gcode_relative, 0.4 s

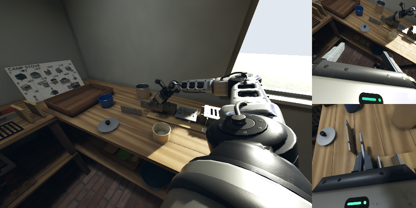R 492 -504 847, 71 22 -67, 29 -96 -1, 5. L 342 99 1109, 49 -62 -61, -80 -59 -5, 110. Base. Head -51 33. Camera 96 -70 1215, 53 -66 -54, -78 -62 0

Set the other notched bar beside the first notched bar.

T1 G91 G1 X85.5 Y4.6 Z-3.5 A0.1 B-0.1 C1.7 S0.0
